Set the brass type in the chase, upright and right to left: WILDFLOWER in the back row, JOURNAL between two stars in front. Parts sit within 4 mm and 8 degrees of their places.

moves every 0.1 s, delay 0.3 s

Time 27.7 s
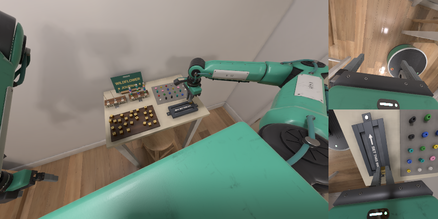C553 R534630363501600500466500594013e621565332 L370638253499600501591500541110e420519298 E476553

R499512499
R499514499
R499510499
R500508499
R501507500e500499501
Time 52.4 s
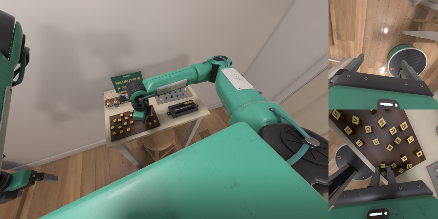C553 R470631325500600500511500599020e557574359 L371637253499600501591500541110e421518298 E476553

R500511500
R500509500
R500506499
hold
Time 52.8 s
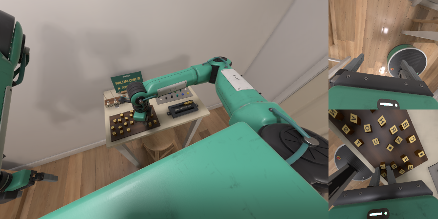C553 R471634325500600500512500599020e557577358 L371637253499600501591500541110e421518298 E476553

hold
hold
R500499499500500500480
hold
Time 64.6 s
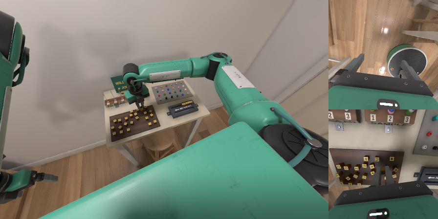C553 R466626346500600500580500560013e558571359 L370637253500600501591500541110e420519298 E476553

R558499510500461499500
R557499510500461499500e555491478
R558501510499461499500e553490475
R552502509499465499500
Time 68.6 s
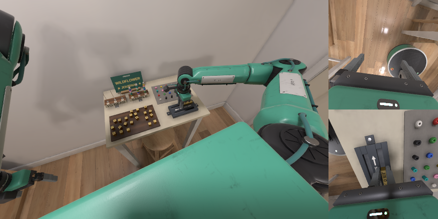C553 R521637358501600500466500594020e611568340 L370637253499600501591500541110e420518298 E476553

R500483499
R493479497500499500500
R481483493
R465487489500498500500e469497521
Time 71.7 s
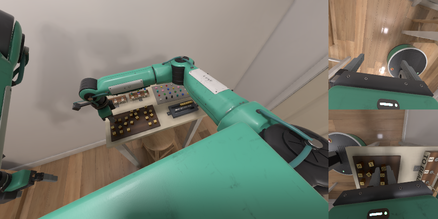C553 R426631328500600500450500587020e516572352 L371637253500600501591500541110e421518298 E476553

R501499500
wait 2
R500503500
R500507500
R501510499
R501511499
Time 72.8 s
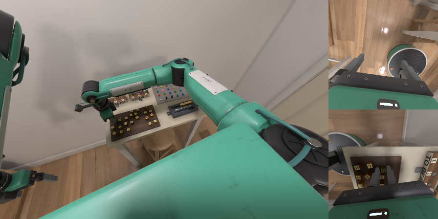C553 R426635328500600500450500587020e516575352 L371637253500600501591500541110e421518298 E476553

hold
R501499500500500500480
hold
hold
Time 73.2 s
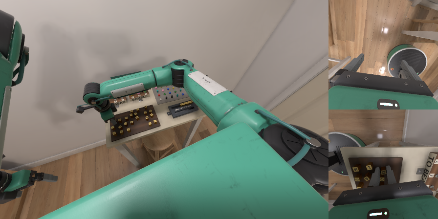C553 R426636328500600500450500587020e516575352 L371637253500600501591500541110e421518298 E476553

hold
R501496499
R501491499
R500483499
R500477499
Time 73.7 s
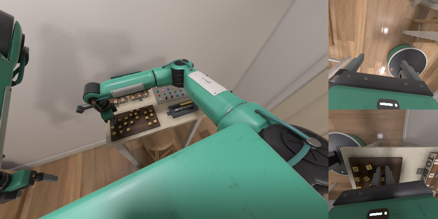C553 R426636328500600500450500587013e516575352 L371637253500600501591500541110e421518298 E476553

R508478502
R522486506500501500500
R538493511500502500500
R553494515500503500500
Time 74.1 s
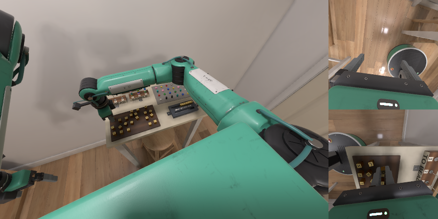C553 R426629328500600500450500587013e516572352 L371637253500600501591500541110e421518298 E476553

R561495518500503500500
R563497518500503499500
R563498518500503499500
R563499518500504499500
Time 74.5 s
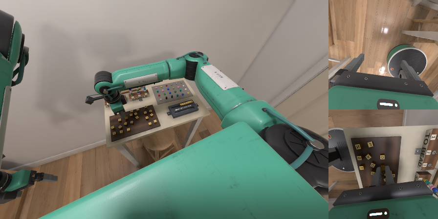C553 R443626333500600500453499588013e530570357 L371637253500600501591500541110e421518298 E476553

R562499518500504500500
R562499518500504500500
R563499518499503499500e565495487
R563499518499503499500e562492483
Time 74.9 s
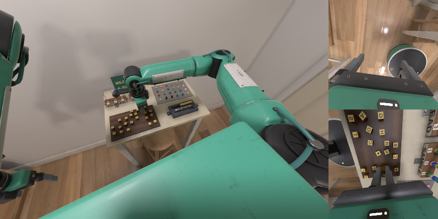C553 R472626342500600501458499591013e563569359 L370637253500600501591500541110e421518298 E476553

R561500517500504499500
R561502517500504500500
R556501516500503500500
R545502513500502499500
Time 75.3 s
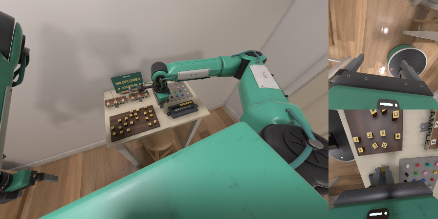C553 R495626349500600500461500592013e584567355 L370637253499600501591500541110e420518298 E476553

R528503508
R512506504500501499500
R502505500
hold
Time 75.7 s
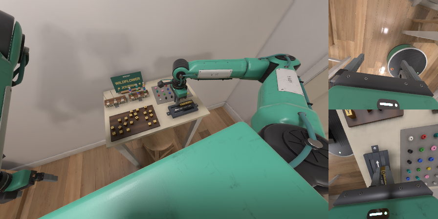C553 R516627356500600500465500594013e606566344 L370637253499600501591500542110e420518298 E476553

hold
R500499499
hold
hold
hold
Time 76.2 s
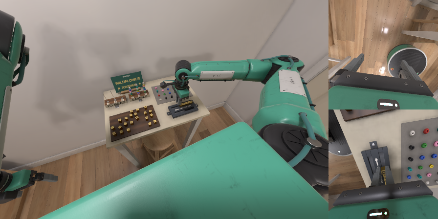C553 R518629356501600500466500594013e609566342 L370637253499600501591500541110e420518298 E476553

R498499498
hold
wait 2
R500506499
R500512499
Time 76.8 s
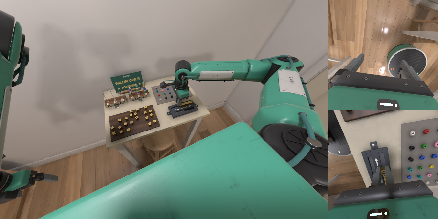C553 R517629356501600500466500594013e608566342 L370637253499600501591500541110e420518298 E476553

R500513499
R499510499
R500509499
R501507500
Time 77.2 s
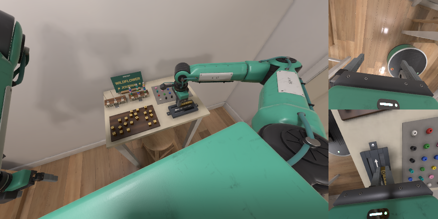C553 R517633356501600500466501594013e608567342 L370637253499600501591500541110e420518298 E476553

R502504500e501497500
R502501500e501496500
Re501499500
hold
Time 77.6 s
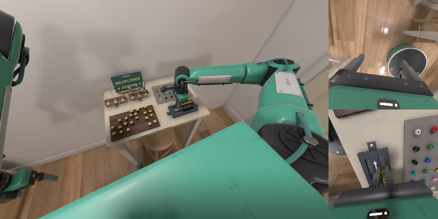C553 R518636357501600500466500594013e608569342 L370637253499600501591500541110e420518298 E476553

hold
R500499499
R500499499501500500510
R500499499501500500507
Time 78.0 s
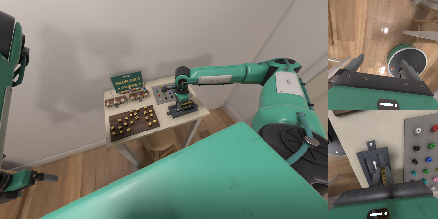C553 R518637357501600500466500594013e609568342 L370637253499600501591500541110e420519298 E476553

hold
hold
R500498499
R500489498
R497479498500501500500
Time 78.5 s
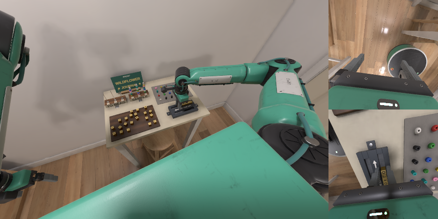C553 R518637357501600501466500594020e609568342 L370637253499600501591500541110e420519298 E476553

R487478494500507500500
R473483490500515500500
R457487484500523500500
R447490481500529500500e448502527
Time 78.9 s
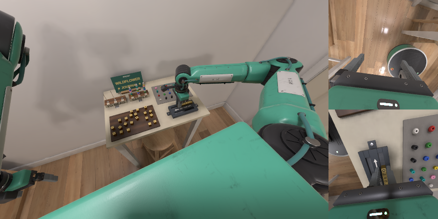C553 R518633357500600501466500594020e609567342 L370637253499600501591500541110e420519298 E476553

R442494479501533500500
R441497478501534500500
R442499478501533501500
R442500478501534501500
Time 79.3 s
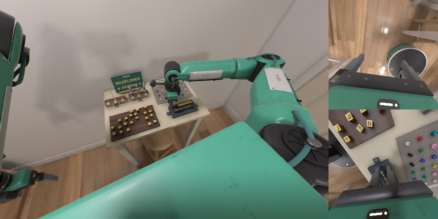C553 R502627351501600500496500600020e595567350 L370637253499600501591500541110e420519298 E476553

R442501478500534501500e436509509
R443503478500533501500e437508505
R453503482500527501500e448507501
R466503487501520500500
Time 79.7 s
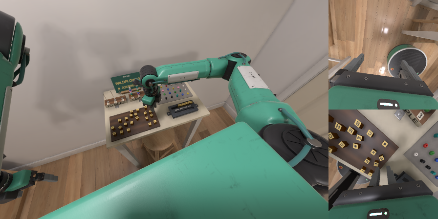C553 R478627342501600501542499591020e569571358 L370637253499600501591500541110e420519298 E476553

R482505493501511501500
R494509497500504501500
hold
R501502500500500500500
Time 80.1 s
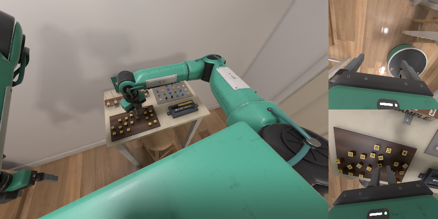C553 R459628335501600500574499567020e548574359 L371637253500600501591500541110e421519298 E476553

hold
hold
R501504499
R501508499
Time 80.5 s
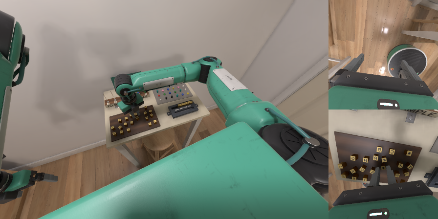C553 R457631335500600500576500564020e546575359 L370637253499600501591500541110e420519298 E476553

R501511499
R500511499
R500509499
R500505500
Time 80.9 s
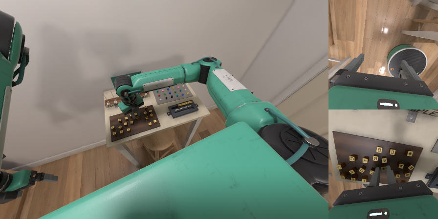C553 R457633335501600500576499564020e546576358 L371637253499600501591500541110e420519298 E476553

R501502500
hold
hold
hold
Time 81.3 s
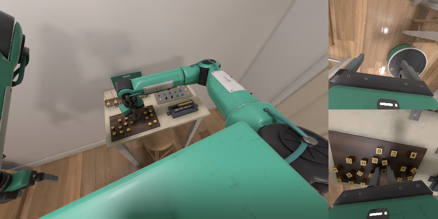C553 R457637335501600500576499564020e546578358 L371637253499600501591500541110e420519298 E476553

hold
hold
hold
R501499499
hold
hold
hold
R500500499500500500480
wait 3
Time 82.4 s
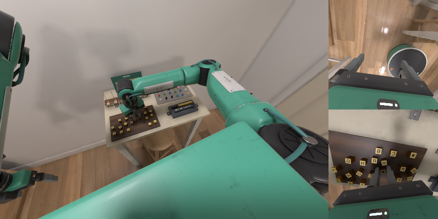C553 R457637335500600500576499564020e546578358 L371637253499600501591500541110e420519298 E476553

R501496499
R501491499
R501484500
R500479500
R500480497
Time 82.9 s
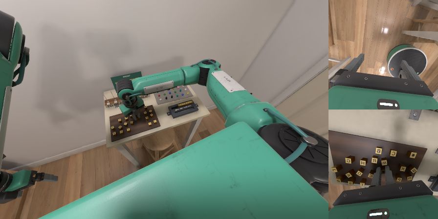C553 R457636334501600500576499564013e546578358 L371637253499600501591500541110e420519298 E476553

R501489493
R502502493
R501513496
R500517498
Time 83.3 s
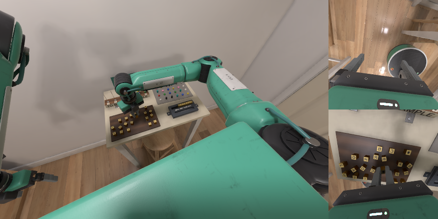C553 R457629334500600500576500564013e546575359 L371637253499600501591500541110e420519298 E476553

R500516499
R500510499
R501506499
R501503499
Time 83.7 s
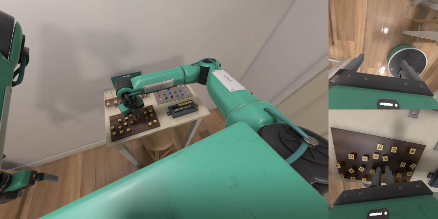C553 R457634333501600500576499564013e546577358 L371637253499600501591500541110e420519298 E476553

hold
hold
R500500499500500500510
R500500499500500500507
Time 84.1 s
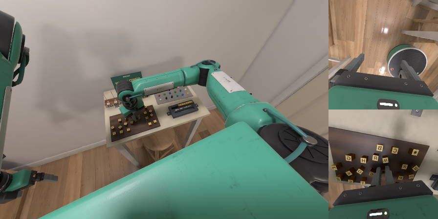C553 R457637333501600500576499564013e546579358 L371637253499600501591500541110e420519298 E476553

hold
hold
R501497499
R501488499
R501479500500502500500
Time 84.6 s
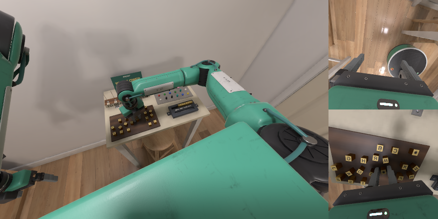C553 R457637333501600500576499564023e546579358 L371637253500600501591500541110e420519298 E476553

R500477502500512500500
R499481504501524500500
R499487506501539500500
R498491508500549501500e500499500
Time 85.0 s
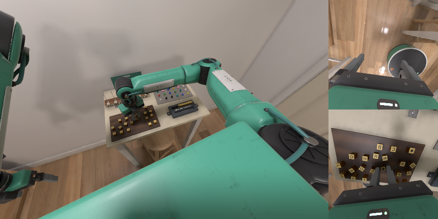C553 R457632333501600500578500562020e546577358 L371637253499600501591500541110e420519298 E476553

R498496509500553501500
R499497509501554500500
R499500509501555500500
R498502509501553500500
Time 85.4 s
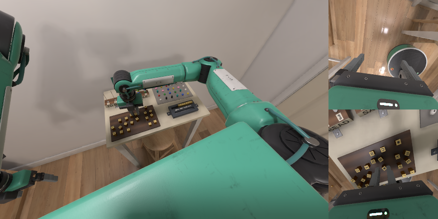C553 R457627336500600500600500509020e546576359 L371637253499600501591500541110e420519298 E476553

R499503507500545500500
R499504505500533500500
R500506503500519501500
R500508500
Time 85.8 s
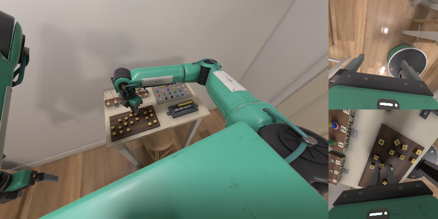C553 R456628340501600500578500438020e546578358 L371637253499600501591500541110e420519298 E476553

R501506499
hold
hold
hold
